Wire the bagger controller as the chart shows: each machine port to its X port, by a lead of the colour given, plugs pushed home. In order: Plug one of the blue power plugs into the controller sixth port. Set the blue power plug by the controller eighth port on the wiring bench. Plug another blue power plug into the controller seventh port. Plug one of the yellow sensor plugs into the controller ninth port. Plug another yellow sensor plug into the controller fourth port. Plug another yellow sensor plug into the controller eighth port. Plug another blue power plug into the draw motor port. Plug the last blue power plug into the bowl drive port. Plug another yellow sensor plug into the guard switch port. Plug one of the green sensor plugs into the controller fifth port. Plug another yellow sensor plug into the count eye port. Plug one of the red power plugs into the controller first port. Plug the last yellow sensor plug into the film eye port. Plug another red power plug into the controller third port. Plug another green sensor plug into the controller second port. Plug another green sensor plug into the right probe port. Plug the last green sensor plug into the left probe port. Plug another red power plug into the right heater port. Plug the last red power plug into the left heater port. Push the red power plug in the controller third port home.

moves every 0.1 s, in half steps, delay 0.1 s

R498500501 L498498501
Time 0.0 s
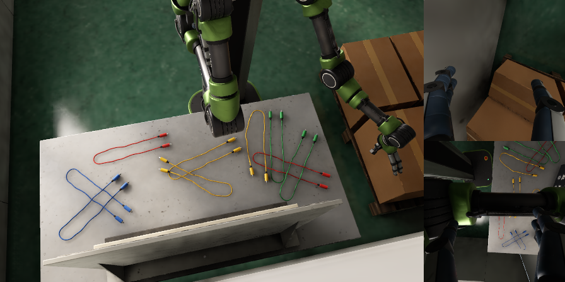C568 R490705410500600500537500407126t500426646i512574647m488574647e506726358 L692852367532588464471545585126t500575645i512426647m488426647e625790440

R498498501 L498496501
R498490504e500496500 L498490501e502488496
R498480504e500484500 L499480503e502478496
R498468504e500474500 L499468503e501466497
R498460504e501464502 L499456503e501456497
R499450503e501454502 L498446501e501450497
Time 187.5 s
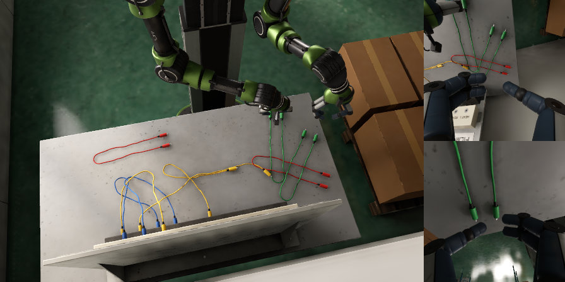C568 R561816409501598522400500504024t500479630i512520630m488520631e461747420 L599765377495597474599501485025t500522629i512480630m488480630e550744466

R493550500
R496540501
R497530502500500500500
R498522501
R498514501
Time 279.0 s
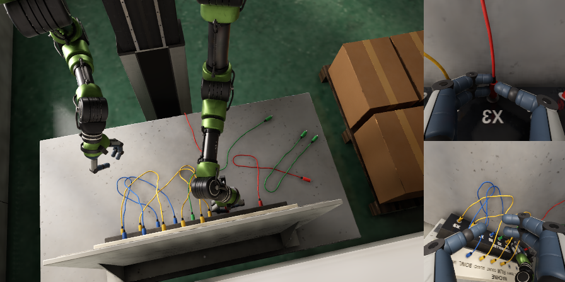C568 R411776339522596485556500583024t500479629i512520631m488521631e374733440 L512820307503599485599498511003t500509626i512489629m488487631e500745396

hold
hold
hold
hold
hold
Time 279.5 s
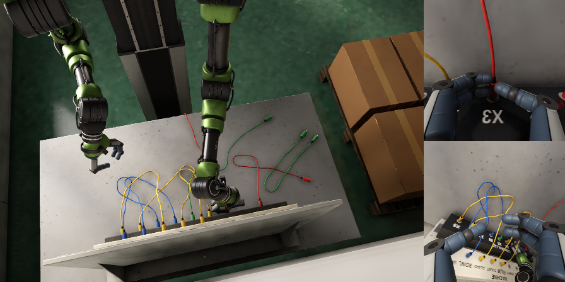C568 R411776339522596485556500583024t500479629i512520631m488521631e374733440 L512820307503599485599498511003t500509626i512489629m488487631e500745396

hold
hold
hold
hold
L500496486
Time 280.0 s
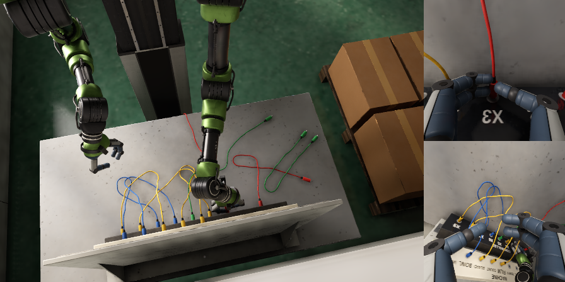C568 R411776339522596485556500583024t500479629i512520631m488521631e374733440 L512820307503599485599498511003t500509626i512489629m488487631e500745396

L500494483
L501492480
L501492477
L502494474
L504494473
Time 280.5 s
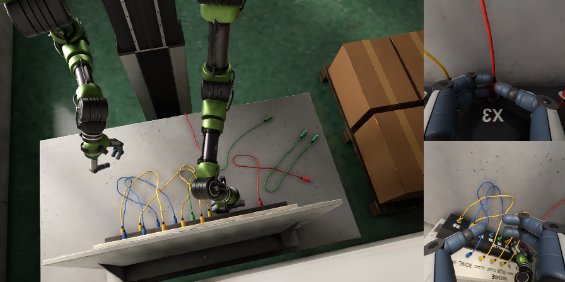C568 R411775339522596485556500583024t500479629i512520631m488521631e374733440 L512819306503599486599498511003t500509626i512489629m488487631e500745396

hold
hold
hold
hold
hold
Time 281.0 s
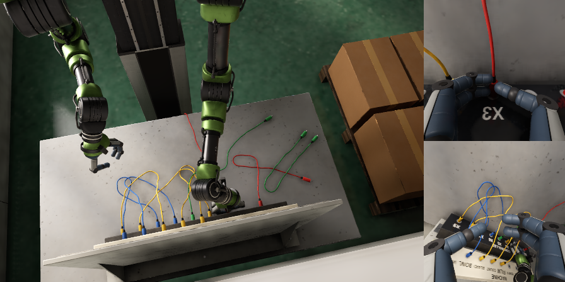C568 R411775339522596485556500583024t500479629i512520631m488521631e374733440 L512819305503599486599498511003t500509626i512489629m488487631e500745394

hold
hold
hold
hold
hold
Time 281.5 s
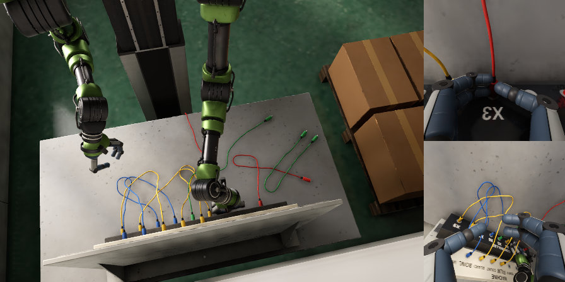C568 R411775339522596485556500583024t500479629i512520631m488521631e374733440 L512819305503599486599498512003t500509626i512489629m488487631e500745394

hold
hold
hold
hold
hold
